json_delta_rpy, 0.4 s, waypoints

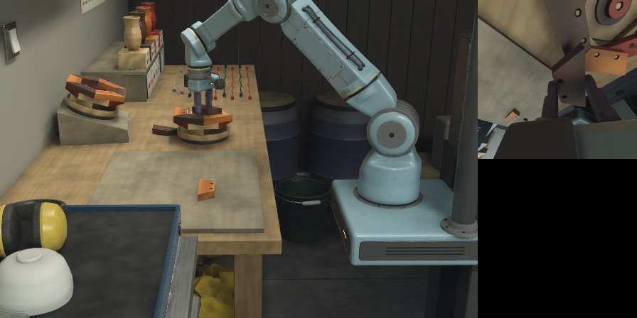R 536 -308 124, 0 2 -100, -59 -81 -2, 37. Camera 429 1436 603, 0 -94 -34, -100 0 0

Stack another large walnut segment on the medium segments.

{"arm": {"position": {"x": -27.1, "y": -66.9, "z": -2.6}, "rotation": {"roll": 0.0, "pitch": 0.0, "yaw": -35.0}, "grip": 0.00}}
